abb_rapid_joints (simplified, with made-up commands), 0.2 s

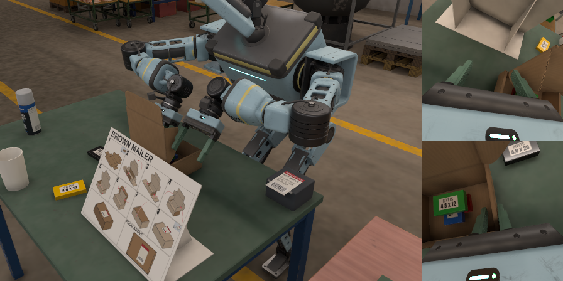R joints 121 41 -98 133 41 -86 93, 501 -137 41, 62 3 -78, 5 -100 0, 22. L joints 127 32 -92 126 -136 97 -75, 547 111 123, 73 9 -68, 19 -98 7, 86. Torso joints 265. Base. Camera 1153 882 727, -58 -64 -50, -74 67 0
T_ROB_R: MoveAbsJ [121.0,41.3,-97.7,133.1,41.5,-85.6,93.1], v10, fine, tool0;
T_ROB_R: g_MoveTo 21.9;
T_ROB_L: MoveAbsJ [127.5,31.6,-91.9,125.7,-136.0,97.1,-75.2], v10, fine, tool0;
T_ROB_L: g_MoveTo 86.4;
Set_torso [265.4];
Set_base [0.0,0.0,0.0];

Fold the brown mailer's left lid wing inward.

T_ROB_R: MoveAbsJ [122.5,42.2,-96.2,134.7,43.9,-86.2,92.0], v80, fine, tool0;
T_ROB_R: g_MoveTo 27.5;
T_ROB_L: MoveAbsJ [129.6,37.3,-88.2,128.2,-128.5,95.9,-79.3], v200, fine, tool0;
T_ROB_L: g_MoveTo 79.3;
